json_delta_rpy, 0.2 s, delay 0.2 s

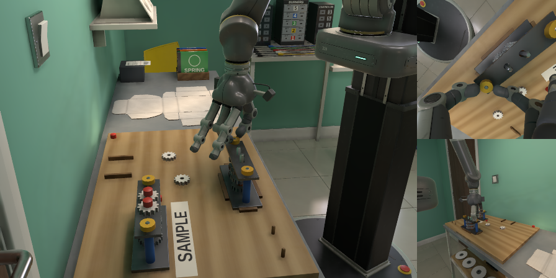R 485 -4 116, 0 0 -100, 94 35 0, 24, tips 0 -25 158, 30 125 157, 0 23 160, -30 123 158. Base. Camera 1016 761 555, -46 -78 -43, -86 51 0

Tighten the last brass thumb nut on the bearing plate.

{"arm": {"rotation": {"roll": 0.2, "pitch": 0.1, "yaw": -3.6}, "grip": 0.03, "thumb": {"thumb_x": 0.0, "thumb_y": -1.5, "thumb_z": 0.1}}}
